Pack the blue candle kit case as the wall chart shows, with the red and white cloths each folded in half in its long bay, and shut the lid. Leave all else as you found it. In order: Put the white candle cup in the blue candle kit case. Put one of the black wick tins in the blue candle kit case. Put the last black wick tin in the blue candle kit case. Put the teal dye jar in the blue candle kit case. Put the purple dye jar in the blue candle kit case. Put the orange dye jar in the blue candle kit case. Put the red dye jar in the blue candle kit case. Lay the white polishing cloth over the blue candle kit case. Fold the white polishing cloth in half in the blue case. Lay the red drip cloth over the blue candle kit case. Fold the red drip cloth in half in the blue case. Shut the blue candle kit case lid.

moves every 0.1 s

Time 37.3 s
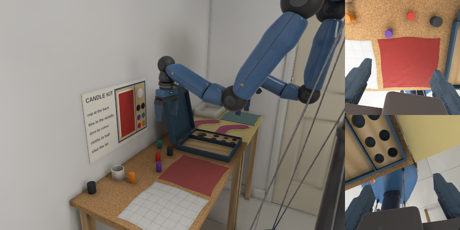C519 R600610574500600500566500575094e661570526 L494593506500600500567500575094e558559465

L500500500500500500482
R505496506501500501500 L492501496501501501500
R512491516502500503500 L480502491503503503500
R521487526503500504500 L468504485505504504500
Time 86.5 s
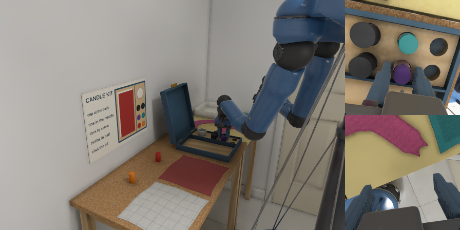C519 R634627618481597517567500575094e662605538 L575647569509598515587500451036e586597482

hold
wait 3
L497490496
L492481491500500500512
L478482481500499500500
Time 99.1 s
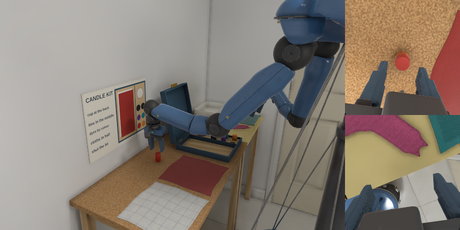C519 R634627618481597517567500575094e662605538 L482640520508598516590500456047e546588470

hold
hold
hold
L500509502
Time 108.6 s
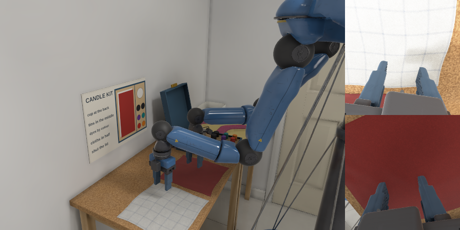C519 R525645492500600500423500564048e604581509 L491645450500600500423500564048e569603443

R499499499
L501500500500500500500
hold
B500501501
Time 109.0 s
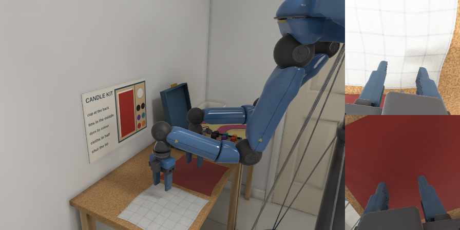C519 R525645492500600500423500564048e604581508 L491645450500600500423500564048e569603443

B502509510
B505522526
B507535540
B507541546
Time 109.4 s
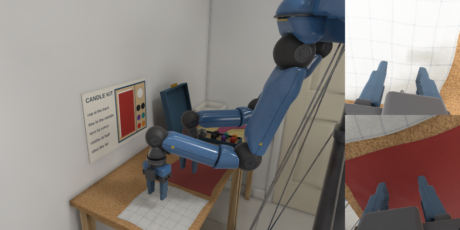C519 R516644476500600500418500557048e594581501 L485644431500600499418500557048e564603433

B507538544
B505527532
L503496503 B502512515
hold
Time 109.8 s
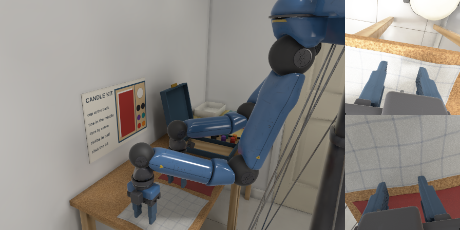C519 R506645457501600501414500551048e581581487 L479646409501600501414500550048e557603417

hold
hold
hold
hold
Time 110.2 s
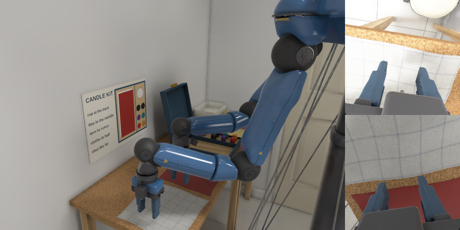C519 R508645460500600500414500551048e582581488 L481644413500600500414500551048e558603418

hold
L501499500
hold
hold
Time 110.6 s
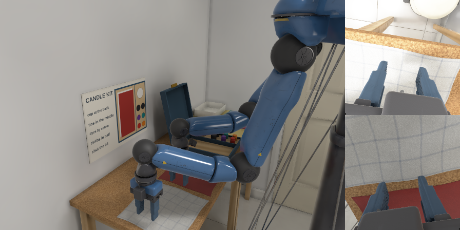C519 R507645459500600500414500551048e582581488 L480645412500600500414500551048e558603418

R501509500 L501509499
R501519499 L500519498
R500523499500499500500 L500523498500499500500
R500522499 L500523498
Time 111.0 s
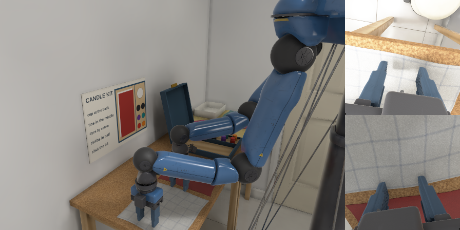C519 R508653459500600500413500550048e581581488 L480653411500600500413500550048e559603418

R501517500 L501517499
R501510500 L501510500
R500505500 L501505501
R500502500500500500488 L500502500500500501488
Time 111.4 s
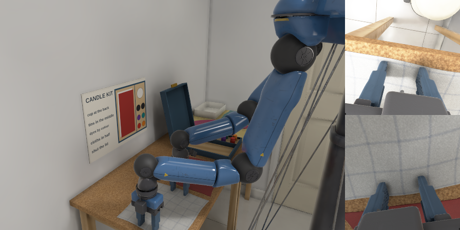C519 R508657459500600500413500550048e580579487 L480657411500600500413500550048e560604418

L500501500
R500501499500500500490 L501501501500500500490
R499501499
R499501499500500500490 L500501502500500500490
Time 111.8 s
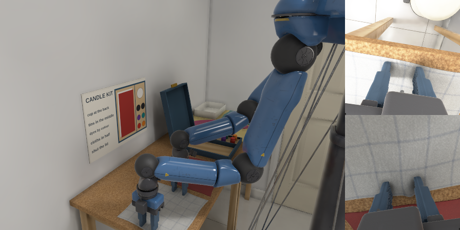C519 R508657458500600500413500550037e580579487 L481657411499600500413500550037e560604418

R499501499500500500490 L500501502500500500490
R499501498499500500490 L501501502500500500490
R499501498499500500490
R499501499500500500490 L501501502501500499490
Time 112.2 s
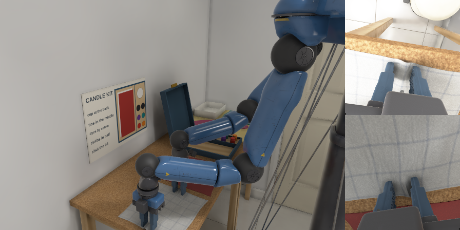C519 R508657458500600500413500550027e579578487 L481657412499600499413500550028e561604418

R499501499500500500490 L500501501501500499490
R499501499500500500490 L500501501500500500490
L500501501500500500490
R501501500500500500491 L500501500500500500490
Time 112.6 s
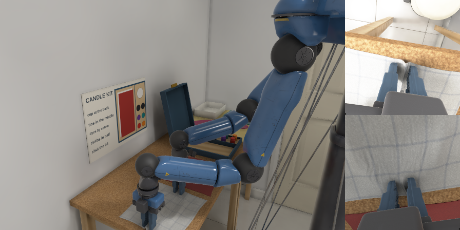C519 R507657458500600500414500550018e579578486 L481657412500600500413500550018e561604418

R501502500500500500491 L500501500500500500491
R501502500500500500491 L500501500500500500491
L500501500500500500491
R501501500500500500495 L499501500500500500495
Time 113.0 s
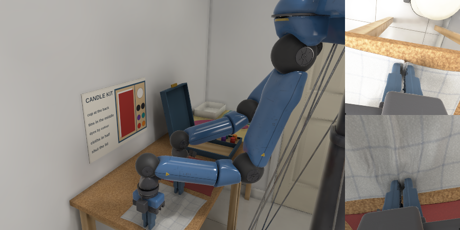C519 R507657458500600500414500550009e579578486 L481657412499600499413500550009e561604418

hold
L499501500500500500495
hold
hold
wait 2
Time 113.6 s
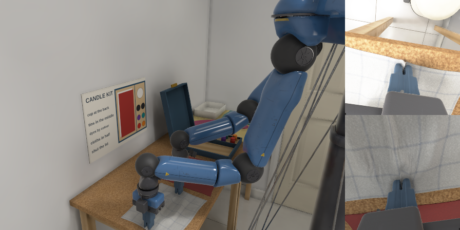C519 R507657458499600500414499550003e580579486 L481657412500600499413500550003e561604418

R501494500499500500500 L500493500
R501485500497500501500 L500484500498500501500
R500475501496500502500 L500474500496500502500
R500467501495500503500 L501467500495500503500
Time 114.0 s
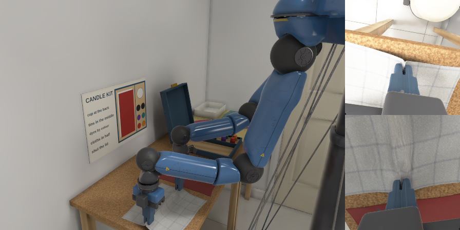C519 R507652458498600497414500550003e583582488 L481652412499600497413500550003e561604419

R500463500495500503500 L501463500494500505500
R500463500495500503500 L500462500494500506500
R500462501494500503500 L500462501494500508500
R502464503494500503500 L501464503495501509500
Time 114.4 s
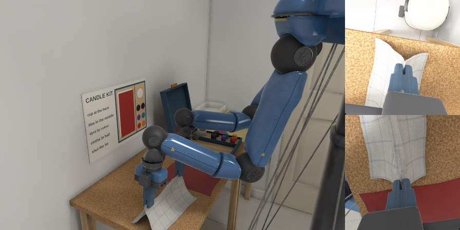C519 R507634458493599488414500550003e586586492 L481634412488599488413496550003e563604420

R508468509495503503500 L503469512496503510500
R514474516496506502500 L504474522496506509500
R521484522497511501500 L505483532497510506500
R526492525499514501500 L505492541499513502500
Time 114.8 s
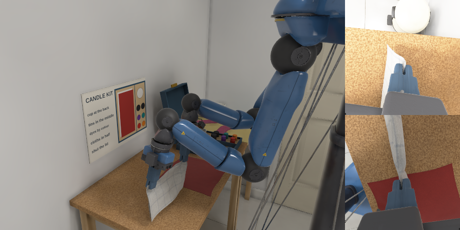C519 R513623464488598482419500558003e593592496 L483623421475595484419488558003e567605422

R528498528500515500500 L506498545500515500500
R527500528500515500500 L507499546500515500500
R527501528500515500500 L509500547500515500500
R527501528500514500500 L509500548500515500500
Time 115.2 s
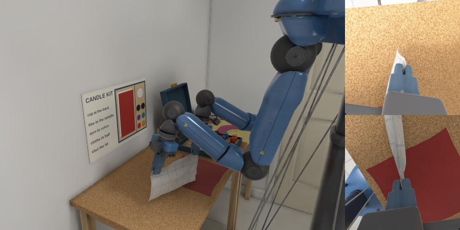C519 R524622475483597485432500573003e605599502 L485622439472595488432489573003e568605425

R526500527500514500500 L510501548500514499500
R525500526500515500500 L510500548499514498500
R524501526500515501500 L511500549499515499500
R523501526500514502500 L512501549500515499500
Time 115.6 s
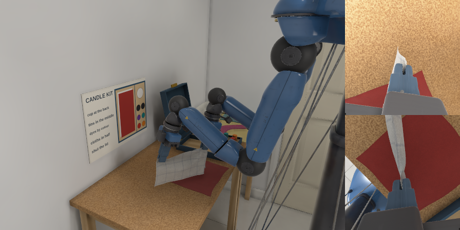C519 R536622488479597489452499588003e618604507 L490622463471595494452491587003e567605430

R523500525500514502500 L512500549500515499500
R523500524500515501500 L512499550499515498500
R522500525500515500500 L513500550498514498500
R521500525499514500500 L514500550498514498500
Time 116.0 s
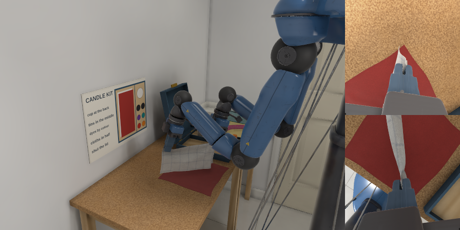C519 R545622498475597493470499595003e629606510 L494622482472596498470493595003e564603438

R520500525499514500500 L515500550498515498500
R520500524500515500500 L516500551497515498500
R519501524500515500500 L517500551497514498500
R518501523500514500500 L517500550498514498500
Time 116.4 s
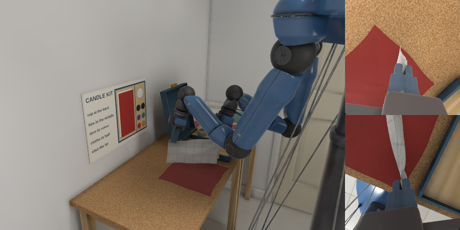C519 R555622510474596498495500600003e639607511 L502623508475597499494499600003e561599450

R516501523501514500500 L516501548500514500500
R515502521501513500500 L516502545501514502500
R513503519502513502500 L516503542503513504500
R512504518504513505500 L516504541504513506500
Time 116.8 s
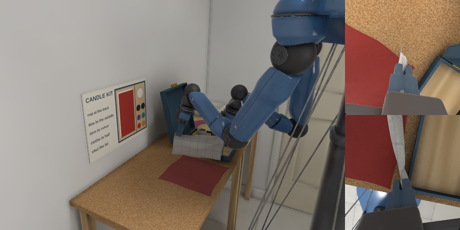C519 R561623519473596504513500599003e647606510 L508623526474596504513500599003e561595459

R511505517505512506500 L516505540505513507500
R510505517505512507500 L515504539505512507500
R509505517504512507500 L515504538505512506500
R508505516504511506500 L515505536504511506500
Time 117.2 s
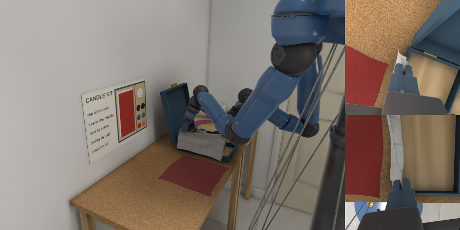C519 R566626528465592517534495594003e658605509 L516626546466592517534495594003e565593464

R506504512503508504500 L512504527504508505500
R504502508502505503500 L507502517503506503500
R501500504501503502500 L503501508
hold
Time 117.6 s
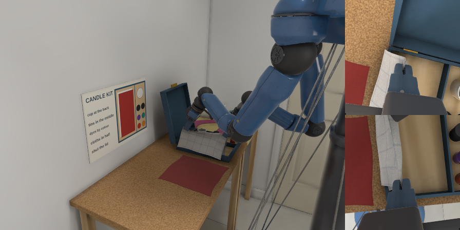C519 R568627532462590523542494590003e663604508 L520627554463590523542494590003e567592467

R500500499
hold
hold
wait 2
L500499499
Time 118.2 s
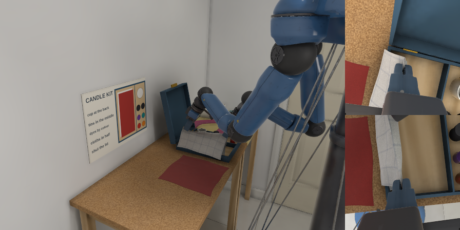C519 R567627531462590523543494590003e663604508 L520627554463590523542494590003e567592467

hold
hold
hold
R502505504501501499500 L502506504
R505511508 L505512510501501500500
